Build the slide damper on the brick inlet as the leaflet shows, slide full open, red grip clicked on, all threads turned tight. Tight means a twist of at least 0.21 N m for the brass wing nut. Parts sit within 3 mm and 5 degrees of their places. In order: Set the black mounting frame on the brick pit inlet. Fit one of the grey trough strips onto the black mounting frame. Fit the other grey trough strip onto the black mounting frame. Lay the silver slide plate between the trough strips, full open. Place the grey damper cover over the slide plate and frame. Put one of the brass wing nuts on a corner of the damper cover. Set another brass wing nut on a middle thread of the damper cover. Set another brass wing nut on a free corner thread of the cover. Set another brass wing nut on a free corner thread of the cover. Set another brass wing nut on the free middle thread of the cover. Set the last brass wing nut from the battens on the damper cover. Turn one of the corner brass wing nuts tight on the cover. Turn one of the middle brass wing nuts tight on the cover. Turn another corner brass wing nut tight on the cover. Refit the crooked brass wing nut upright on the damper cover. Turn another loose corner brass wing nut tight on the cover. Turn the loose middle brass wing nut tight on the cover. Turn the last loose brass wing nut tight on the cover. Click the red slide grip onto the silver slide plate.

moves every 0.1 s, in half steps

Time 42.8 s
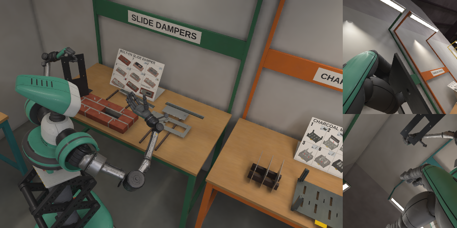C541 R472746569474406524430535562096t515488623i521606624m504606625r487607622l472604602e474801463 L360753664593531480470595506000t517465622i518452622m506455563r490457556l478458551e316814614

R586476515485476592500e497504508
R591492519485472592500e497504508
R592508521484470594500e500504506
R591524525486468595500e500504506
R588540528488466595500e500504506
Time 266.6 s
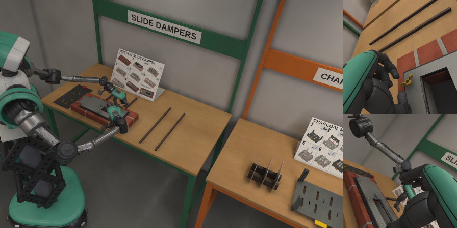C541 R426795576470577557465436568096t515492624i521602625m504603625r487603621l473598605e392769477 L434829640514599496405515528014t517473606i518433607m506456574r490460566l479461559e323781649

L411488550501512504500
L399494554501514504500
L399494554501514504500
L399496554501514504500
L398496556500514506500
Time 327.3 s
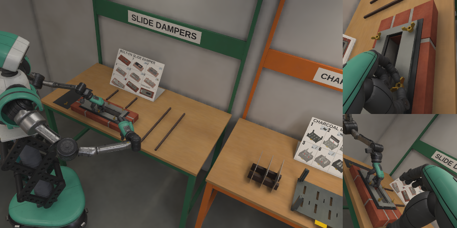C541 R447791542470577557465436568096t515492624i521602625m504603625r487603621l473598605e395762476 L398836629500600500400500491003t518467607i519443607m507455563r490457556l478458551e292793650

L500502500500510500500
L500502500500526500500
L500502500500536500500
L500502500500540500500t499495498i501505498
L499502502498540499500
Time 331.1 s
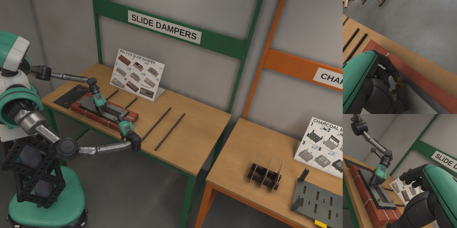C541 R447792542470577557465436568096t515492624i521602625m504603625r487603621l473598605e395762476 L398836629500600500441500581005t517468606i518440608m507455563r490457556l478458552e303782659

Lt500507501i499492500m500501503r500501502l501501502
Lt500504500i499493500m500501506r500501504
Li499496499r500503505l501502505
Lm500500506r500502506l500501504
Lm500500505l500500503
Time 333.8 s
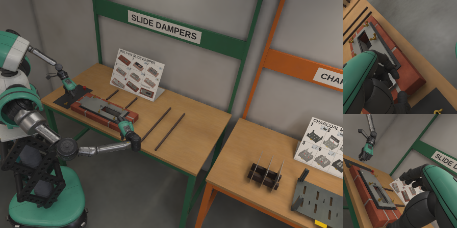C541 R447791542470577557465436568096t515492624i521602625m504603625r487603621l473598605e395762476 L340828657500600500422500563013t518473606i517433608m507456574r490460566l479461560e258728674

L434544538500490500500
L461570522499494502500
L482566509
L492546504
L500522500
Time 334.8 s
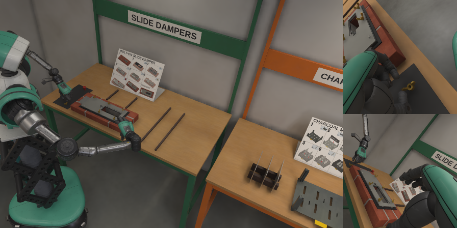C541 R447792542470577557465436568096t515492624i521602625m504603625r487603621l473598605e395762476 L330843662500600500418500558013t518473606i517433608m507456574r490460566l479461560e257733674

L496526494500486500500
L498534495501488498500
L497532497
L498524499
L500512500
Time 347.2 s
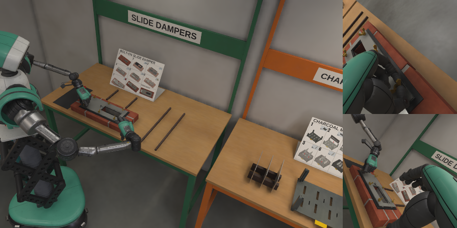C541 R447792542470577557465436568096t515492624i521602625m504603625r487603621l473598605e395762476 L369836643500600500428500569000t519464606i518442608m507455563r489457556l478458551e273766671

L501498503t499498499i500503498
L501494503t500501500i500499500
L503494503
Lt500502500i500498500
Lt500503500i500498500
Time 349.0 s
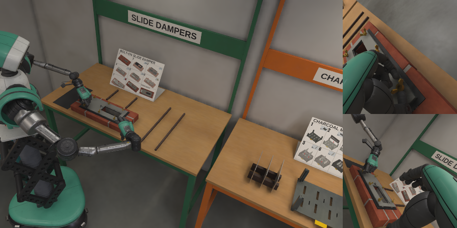C541 R447792542470577557465436568096t515492624i521602625m504603625r487603621l473598605e395762476 L369835644500600500428500569013t517473606i517433608m506457574r490460566l479461560e273766671

L498482499
L500468500
L500458500
L500458500
L500464500
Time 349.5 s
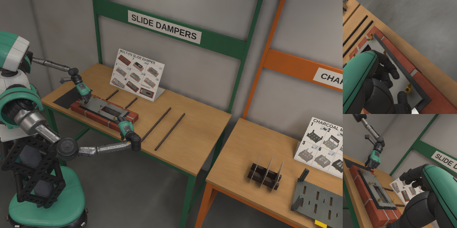C541 R447792542470577557465436568096t515492624i521602625m504603625r487603621l473598605e395762476 L369826644500600501428500569013t517473606i517433608m506457574r490460566l479461560e272762673

L500478500
L500490500
hold
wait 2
Lt505497502i499496503m500500502
Lt527484503i498476509m500498517r500500508l500500502
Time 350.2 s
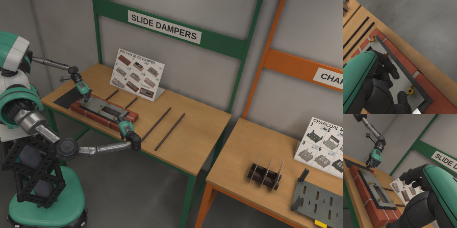C541 R447792542470577557465436568096t515492624i521602625m504603625r487603621l473598605e395762476 L369824644500600500428500569013t517473606i517433608m506457574r490460566l479461560e272761673

Lt544465494i501454507m498466547r498487538l499499518
Lt543449480i505438491m498413540r494443553l492475541
Lt519444469i508450482m499396507r493400524l481432533
Lt494453470i509472483m501424480r495410493l481420505
Lt488473482i506492493m501477487r499460485l487450491
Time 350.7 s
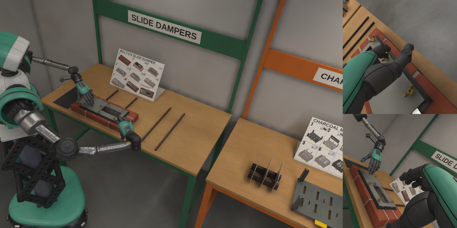C541 R447792542470577557465436568096t515492624i521602625m504603625r487603621l473598605e395762476 L369824644500600500428500569035t567407581i523361601m504355610r483370611l462401601e272761673

Lt492490494i501504504m500498498r500491493l498486493
Lt497508507i494527520m499523514r500511508l499500500
Lt494523513i490558528m499573512r502550515l502518509
Lt482536512i492574520m501594482r506589491l511558504
Lt466542501i498563506m503575456r507581460l517572475
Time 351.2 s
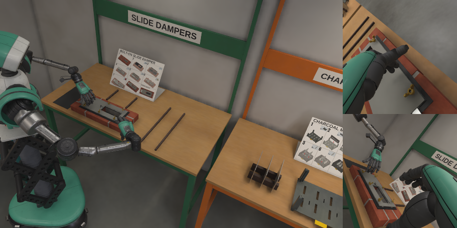C541 R447792542470577557465436568096t515492624i521602625m504603625r487603621l473598605e395762476 L369824644500600500428500569000t558411585i516412628m504424619r488416619l463409603e272761673

Lt464544497i502538497r501544448l514552458
Lt467544495i501517497m501507482r500511471
Lt470542491i500509498m500502493r501501491
Lt474540491i499508498m500501498r501500496l501500496
L498498499498498499500t473542489m500501498
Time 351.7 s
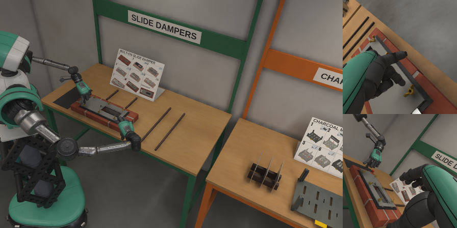C541 R447792542470577557465436568096t515492624i521602625m504603625r487603621l473598605e395762476 L369824644500600500428500569000t541411597i516444627m506457577r490460569l478461561e272761673

L497496497498492499500t486542485i498505498m500499497
L492494493497482497500t494532494i498502499m500499497r500500499
L489490490496474494500t494515500i497497501
L487488489494468492500t496507499
L487488489493464491500t497504499
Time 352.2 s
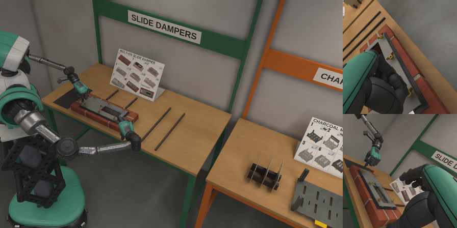C541 R447792542470577557465436568096t515492624i521602625m504603625r487603621l473598605e395762476 L367823642504600497417505555000t526455581i517450625m506456574r490460567l478461560e266756674

L486492491493464491500i498501499
L489494496493464491500t498500499i499501500
L490496499495464490500t498500500
L492498499495464490500i499502500
L495502502495466490500t499500500i499501500
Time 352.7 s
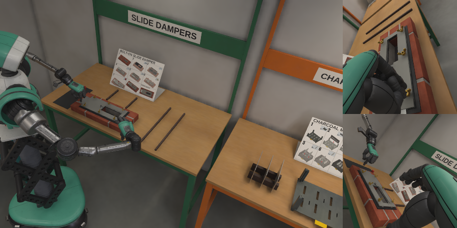C541 R447792542470577557465436568096t515492624i521602625m504603625r487603621l473598605e395762476 L364821641515599495404515525000t523456580i517451625m506456574r490460566l478461560e260747674

L495504507495466490500t499500500i500501500
L499506510495464490500
L500508513495464490500t499499500
L503512516495464490500
L504514518498464489500
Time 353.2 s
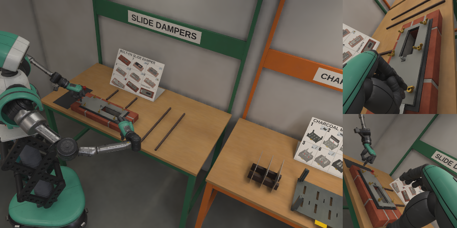C541 R447792542470577557465436568096t515492624i521602625m504603625r487603621l473598605e395762476 L364823643525597496403525493000t521456580i517453624m506456574r490460566l478461560e257748673

L505514521498464489500
L507514523498464489500
L505514521499470491500e491542482
L504512514500480494500e496530486
L502506507501490496500
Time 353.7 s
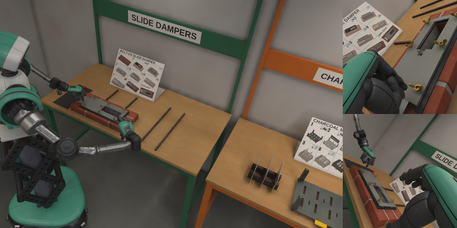C541 R447792542470577557465436568096t515492624i521602625m504603625r487603621l473598605e395762476 L366827649534594503412532466000t521456580i517453624m506456574r490460566l478461560e254758668

L501502503501496498500
hold
hold
hold
L499500497500504500500
L495500496500510500500
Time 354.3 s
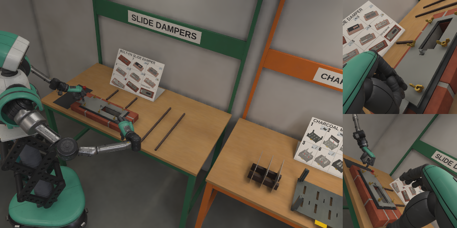C541 R447792542470577557465436568096t515492624i521602625m504603625r487603621l473598605e395762476 L366827649534594503412533466000t521456580i517453624m506456574r490460566l478461560e254759668

L492502493500518500500
L491504490500526500500
L490510492500524500500
L495516496500518500500
L508522503500510500500
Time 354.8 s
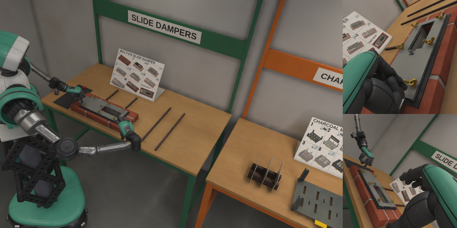C541 R447792542470577557465436568096t515492624i521602625m504603625r487603621l473598605e395762476 L364829647534594497407533482000t521456580i517453624m506456574r490460566l478461560e254753670

L519524511
L525516515
L525506513
L522500499
L518498485
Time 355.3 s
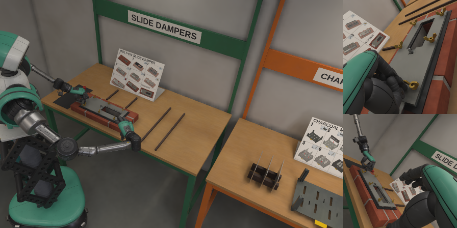C541 R447791542470577557465436568096t515492624i521602625m504603625r487603621l473598605e395762476 L369833650534594497407533484000t521456580i518454624m506456574r490460566l478461560e257760669

L507498468
L494498458i500497501
L479498457
L472500465
L471502486i500504499
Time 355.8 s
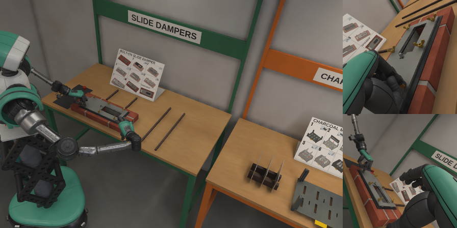C541 R447792542470577557465436568096t515492624i521602625m504603625r487603621l473598605e395762476 L368833641534594497407533484000t521455580i517447626m506456574r490460566l478461560e255763667

L478500509i500505498
L492500529i500505498
L506500542
L517502548i500504499
L525502538500500500500i500500501
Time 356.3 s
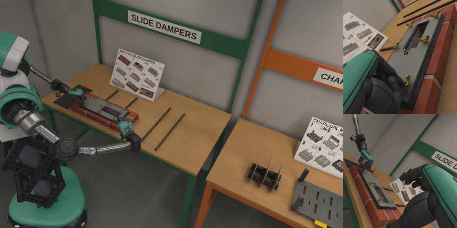C541 R447791542470577557465436568096t515492624i521602625m504603625r487603621l473598605e395762476 L367833647534594496407533484000t521455580i519460621m506456574r490460566l478461560e255759668

L526502517
L520500492
L506498470i499496502
L492498457i499494502
L480500453i499495502
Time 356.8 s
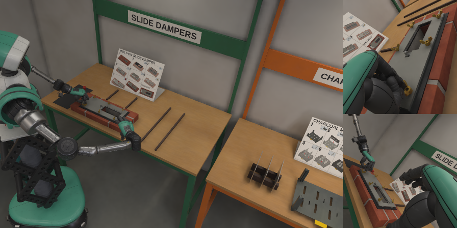C541 R447792542470577557465436568096t515492624i521602625m504603625r487603621l473598605e395762476 L370833646534594497407534484000t521456580i517450625m506456574r490460566l478461560e257762668

L474500459i500499500
L472502484i500504499
L478500509
L492500529i500504499
L505502542
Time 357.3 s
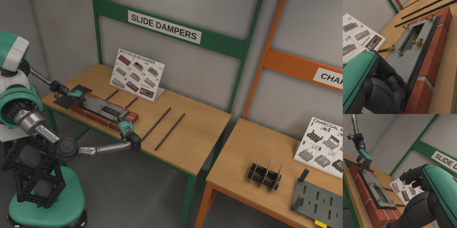C541 R447791542470577557465436568096t515492624i521602625m504603625r487603621l473598605e395762476 L366833642535594495407534485000t521455580i517451625m506456574r490460566l478461560e254760667

L517502550i500503499
L525502538
L526500517i499496502
L522500493i499495502
L506498470i499495502
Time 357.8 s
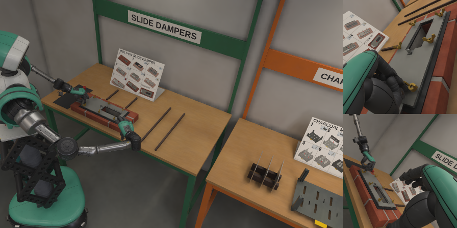C541 R447791542470577557465436568096t515492624i521602625m504603625r487603621l473598605e395762476 L370833649534594496407533484000t521456580i518457623m506456574r490460566l478461560e257761668

L494498458i499494502e499510496
L482500456i499496501
L473500463
L472500484i500502499
L478500507i501505499
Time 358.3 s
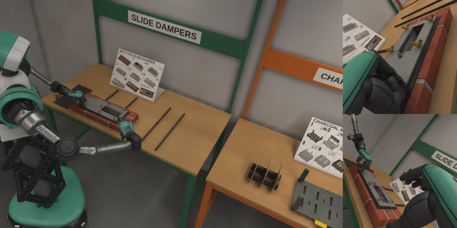C541 R447792542470577557465436568096t515492624i521602625m504603625r487603621l473598605e395762476 L367833641534594496407533484000t521455580i517449625m506456574r490460566l478461560e255761667

L492500529
L506502542i500503499
L518500544
L527500539
L526500515i498493503
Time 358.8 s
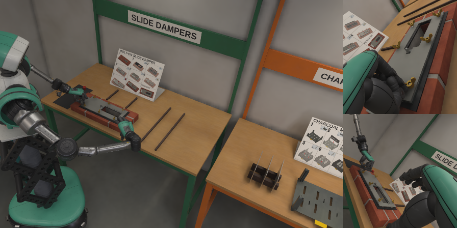C541 R447791542470577557465436568096t515492624i521602625m504603625r487603621l473598605e395762476 L368833649534594496407533484000t521456580i518458622m506456574r490460566l478461560e256759669

L520500492i498492503
L506500470
L494498458i499496501
L481498457
L474500464
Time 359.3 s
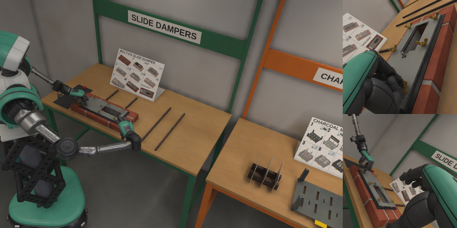C541 R447792542470577557465436568096t515492624i521602625m504603625r487603621l473598605e395762476 L370833644534594497407534484000t521455580i516446626m506456574r490460566l478461560e256763667

L474502485i500503499
L478500509i500504499
L492500529i500502499
L506500542i500503499
L518500544i500501500
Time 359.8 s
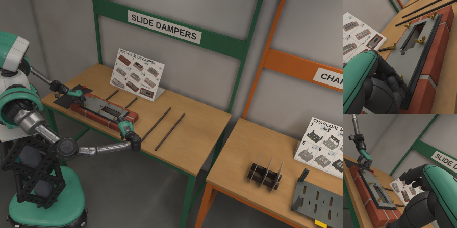C541 R447791542470577557465436568096t515492624i521602625m504603625r487603621l473598605e395762476 L366833644534594496407533484000t521455580i518456623m506456574r490460566l478461560e255759668

L524500540i500499501
L515500518
L500500500i499495502
Li499494502
L498500495i499495502
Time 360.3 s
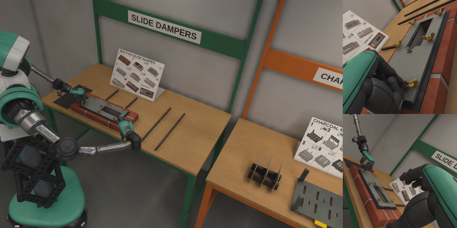C541 R447792542470577557465436568096t515492624i521602625m504603625r487603621l473598605e395762476 L368833649534594496407533484000t521456580i518454624m506456574r490460566l478461560e256759669

Li499496501
Li499496501
hold
L504500499500506500500i499495502
L509500499500516500500i499494502
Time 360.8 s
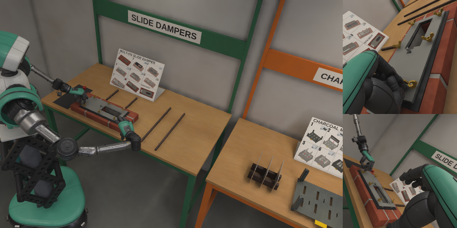C541 R447791542470577557465436568096t515492624i521602625m504603625r487603621l473598605e395762476 L368833649534594496407533485000t521455580i517452624m506456574r490460566l478461560e256759669

L511500498499524502500
L513500498500528500500i499497501
L514498496500528500500
L513498494500526500500i499497501
L511498491500526500500
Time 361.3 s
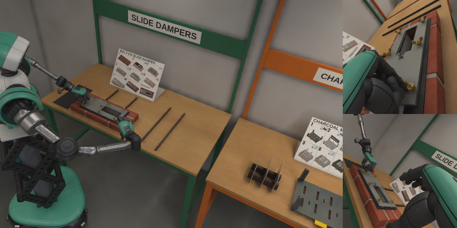C541 R447791542470577557465436568096t515492624i521602625m504603625r487603621l473598605e395762476 L371834648532594488406533507000t521455580i517454624m506456574r490460566l478461560e262754673

L508498490498522499500i499495501
L506496489498518499500
L506496487498518499500i499494502
L501498498500498500500
hold
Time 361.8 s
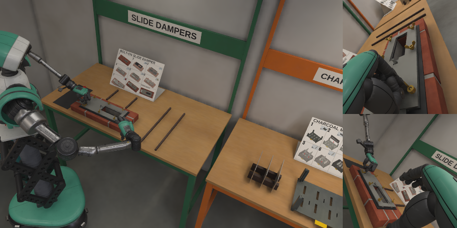C541 R447792542470577557465436568096t515492624i521602625m504603625r487603621l473598605e395762476 L372833647531594484408533520000t521456580i518455624m506456574r490460566l478461560e269748677

Li498492502
hold
L503500499
Li499495501
Li499494501
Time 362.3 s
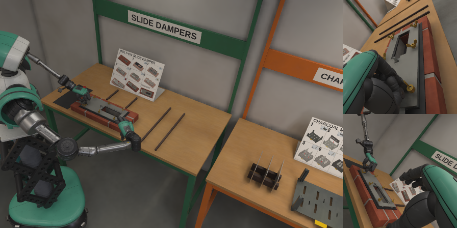C541 R447792542470577557465436568096t515492624i521602625m504603625r487603621l473598605e395762476 L372834647531594485407533517000t521456580i517452625m506456574r490460566l478461560e267750676

L498498493
L496498486
L496498480
L496498473i499495501
L496496469
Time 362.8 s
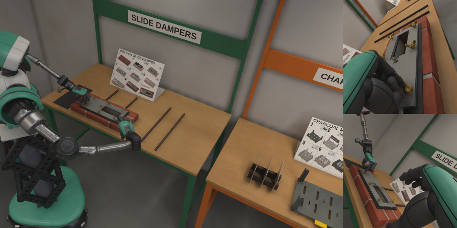C541 R447792543470577557465436568096t515492624i521602625m504603625r487603621l473598605e395762476 L371834646531594486407533516000t521455580i517449625m506456574r490460566l478461560e265751675

L495496466
L496496469i499498500
Li499500500
Li500502499
hold
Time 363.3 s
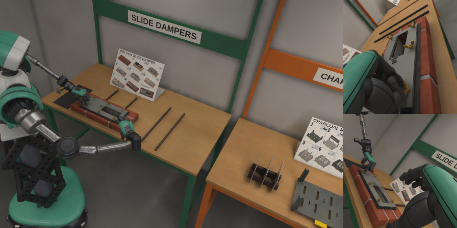C541 R447792543470577557465436568096t515492624i521602625m504603625r487603621l473598605e395762476 L370834645530594486407532516000t521455580i516447626m506456574r490460566l478461560e264752674

Li500503499
L496496469i500503499
L493496466i500504499
L493496466i501505499
Li501506498
